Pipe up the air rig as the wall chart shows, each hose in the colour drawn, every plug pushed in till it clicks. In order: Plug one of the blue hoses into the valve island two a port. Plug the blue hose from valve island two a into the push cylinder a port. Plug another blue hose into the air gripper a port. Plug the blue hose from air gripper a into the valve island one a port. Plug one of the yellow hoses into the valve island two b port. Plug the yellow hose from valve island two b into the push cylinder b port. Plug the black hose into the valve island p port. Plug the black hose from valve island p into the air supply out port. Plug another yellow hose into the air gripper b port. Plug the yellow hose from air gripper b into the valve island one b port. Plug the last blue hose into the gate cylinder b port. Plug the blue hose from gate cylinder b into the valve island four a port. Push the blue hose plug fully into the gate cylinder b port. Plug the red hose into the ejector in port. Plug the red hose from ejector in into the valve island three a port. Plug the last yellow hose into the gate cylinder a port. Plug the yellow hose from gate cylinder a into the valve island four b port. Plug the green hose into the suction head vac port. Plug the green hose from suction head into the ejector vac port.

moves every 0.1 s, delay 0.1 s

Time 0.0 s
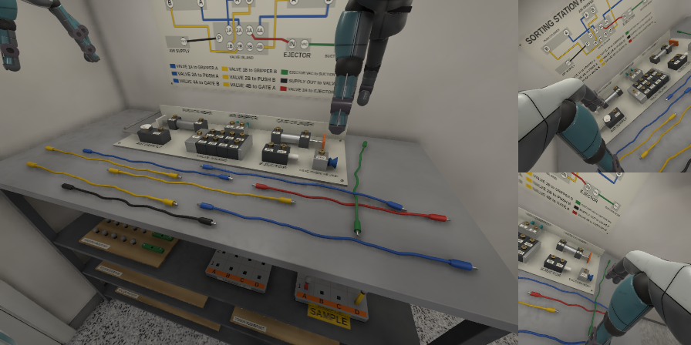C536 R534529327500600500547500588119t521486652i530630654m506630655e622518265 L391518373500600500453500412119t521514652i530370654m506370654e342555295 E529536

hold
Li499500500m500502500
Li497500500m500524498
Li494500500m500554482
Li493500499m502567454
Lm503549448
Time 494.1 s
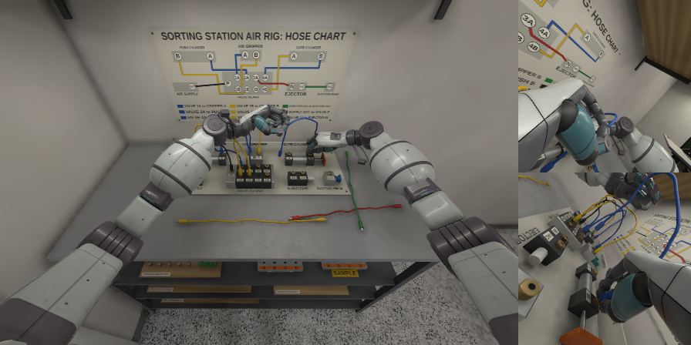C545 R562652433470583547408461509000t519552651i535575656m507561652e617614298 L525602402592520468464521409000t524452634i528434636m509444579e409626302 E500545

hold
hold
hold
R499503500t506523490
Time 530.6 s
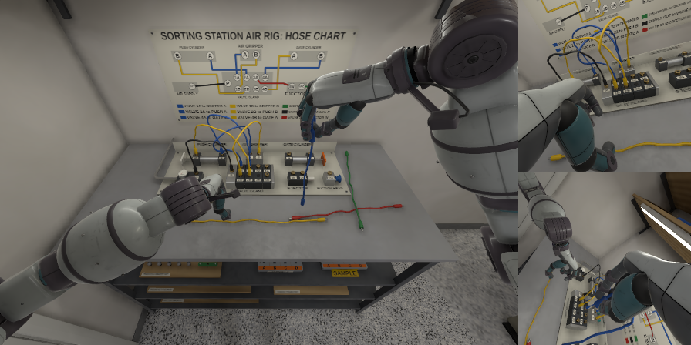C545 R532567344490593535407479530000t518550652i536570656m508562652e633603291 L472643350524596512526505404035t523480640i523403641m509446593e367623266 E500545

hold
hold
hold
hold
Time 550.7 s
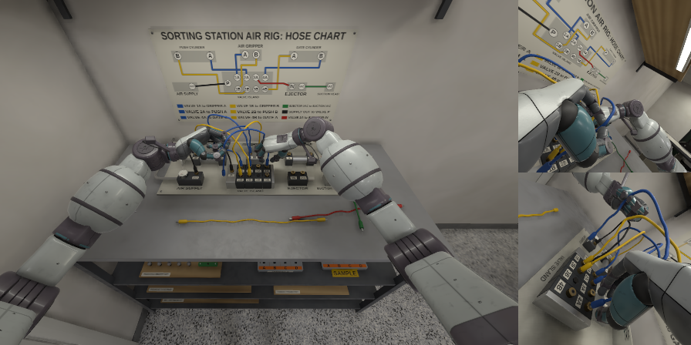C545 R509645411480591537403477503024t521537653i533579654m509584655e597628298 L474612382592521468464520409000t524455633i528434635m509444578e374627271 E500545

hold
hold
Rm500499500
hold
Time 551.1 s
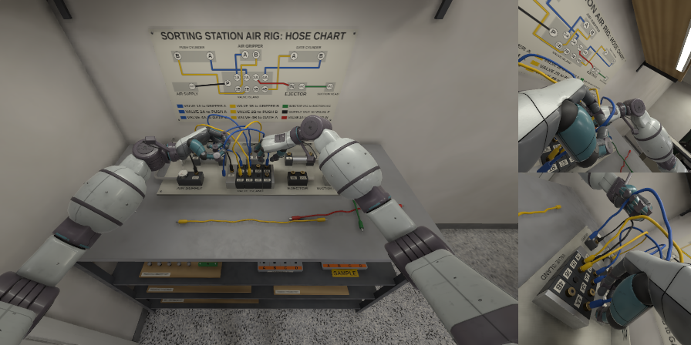C545 R509645411482591538402480502021t521538653i534578654m509579654e597627299 L474612382592521468464520409000t524455633i528434635m509444578e374627271 E500545

hold
hold
hold
hold
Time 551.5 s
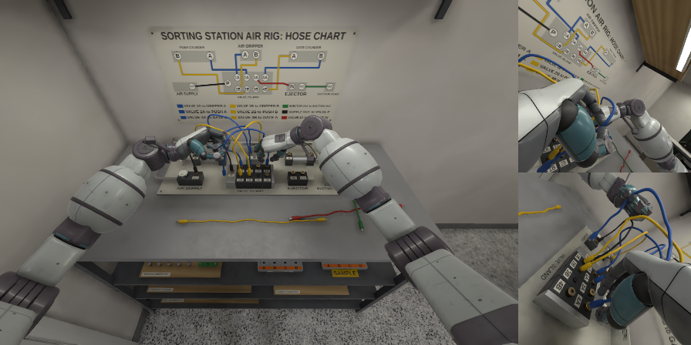C545 R509645411482591538402479502021t521537653i534578654m509579654e597627299 L474612382592521468464520409000t524455633i528434635m509444578e374627271 E500545

R500501502t500502500m500499500
R500502503t500505500i500496500m500495500
Rt500505500
Rt500505500i500495500m500495500
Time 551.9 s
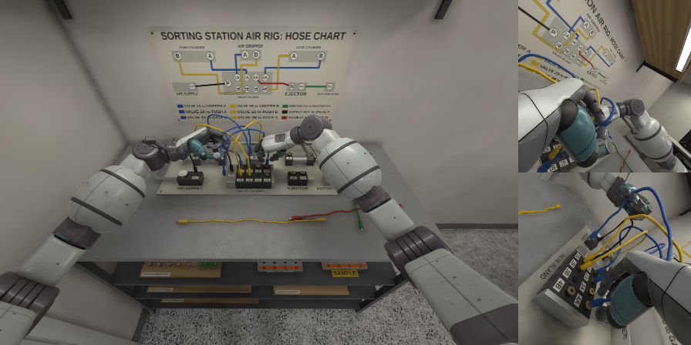C545 R509645412482591538402479502018t521539653i534578654m509577655e597627299 L474612382592521468464520409000t524455633i528434635m509444578e374627271 E500545

R500500500t500505500i500495500m500495500
Rt500500499i500495500m500495500
Rt500499500i500495500m500495500
Ri500501500m500495500
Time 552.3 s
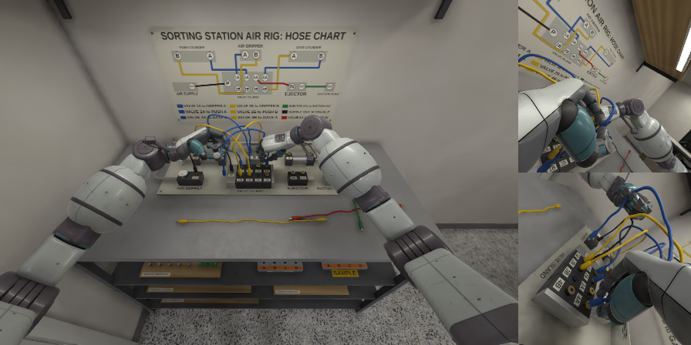C545 R509645412482591538402479502008t521543654i534572655m509570655e597627299 L474612382592521468464520409000t524455633i528434635m509444578e374627271 E500545

Rm500495500
Rm500494500
Rm500494500
Rt502513496i499493498m499496497
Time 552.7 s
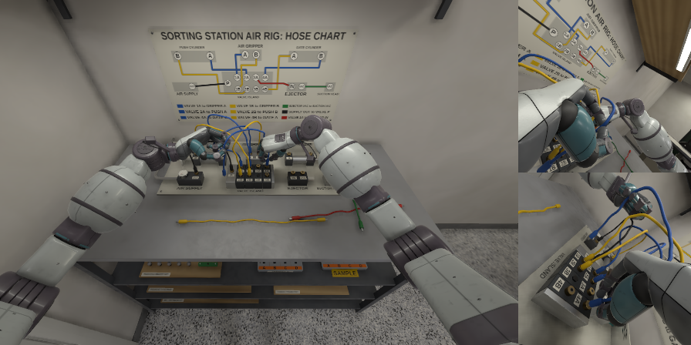C545 R509645412482591538402479502007t521542654i534573655m509564655e597627299 L474612382592521468464520409000t524455633i528434635m509444578e374627271 E500545

Rt503525492i498487496m498492494
Rt504533487i497483494m498489492
Rt504525490i497486495m499492496
hold
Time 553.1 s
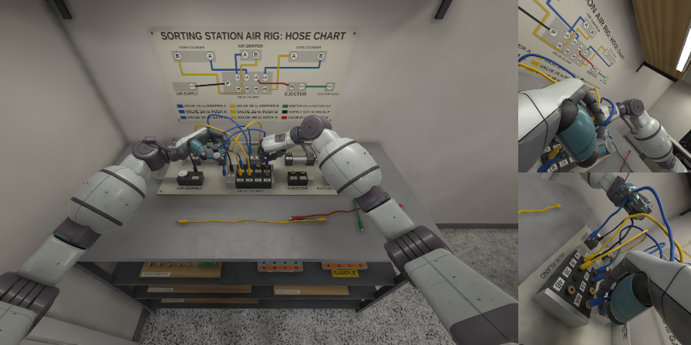C545 R509645412482591538402479502000t520548652i534572655m508559652e597627299 L474612382592521468464520409000t524455633i528434635m509444578e374627271 E500545

hold
Rt505524491i497485495
Rt505524490i497484494
Rt505525490m500492495
hold
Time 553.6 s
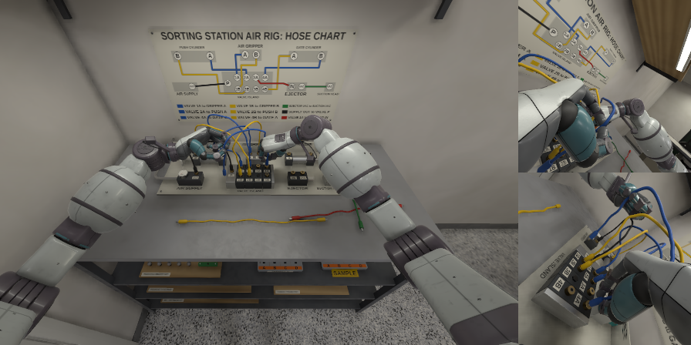C545 R509645412482591538402479502000t520549652i534572655m508559652e597627299 L474612382592521468464520409000t524455633i528434635m509444578e374627271 E500545

Rt505527489i497483494m499491495
Rt505528488i497482493m497490495
Rt505530487i496481493m497489494
R500503501498500501500t505530487
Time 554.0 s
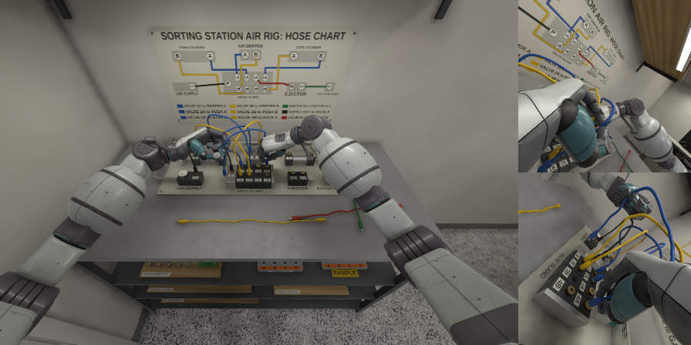C545 R509645412482591538402479502000t520549652i535572655m508559652e597627299 L474612382592521468464520409000t524455633i528434635m509444578e374627271 E500545

R501505501497500502500
R502508502497500502500t505530486i496480492m498489494
R502510501497500503500
R501512501497500504500
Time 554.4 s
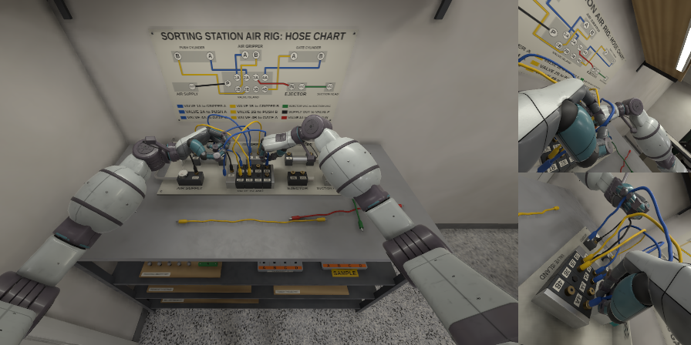C545 R509646413480591536403477503000t521549652i535572655m510558652e596627300 L474612382592521468464520409000t524455633i528434635m509444578e374627271 E500545

R502513501498500503500
R502512501498500501500
hold
hold
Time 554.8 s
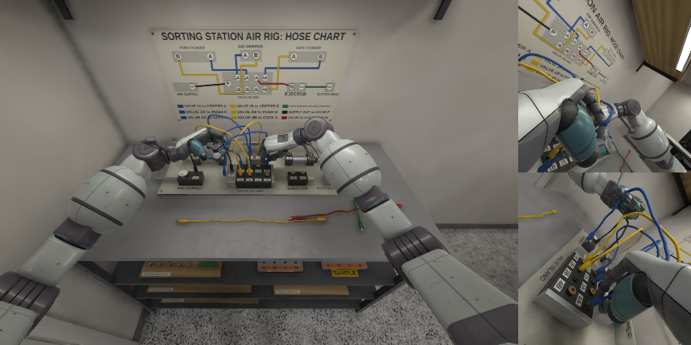C545 R510647413475591533404473503000t520551652i536571655m508558652e596628300 L474612382592521468464520409000t524455633i528434635m509444578e374627272 E500545

R501508501
hold
hold
hold
